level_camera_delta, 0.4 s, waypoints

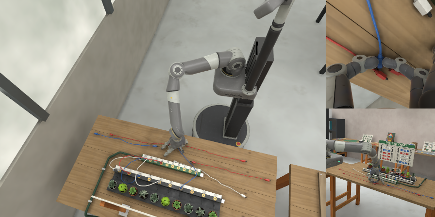R -31 1540 547, -1 100 0, -95 -1 -31, 6, tips 0 -16 157, 30 113 166, 0 13 159, -30 114 166. Base. Camera 1547, -8 86 50, 100 9 0

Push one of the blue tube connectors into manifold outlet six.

R501486500498507505494t500509495i500493505m500484491r500493504 B500500500
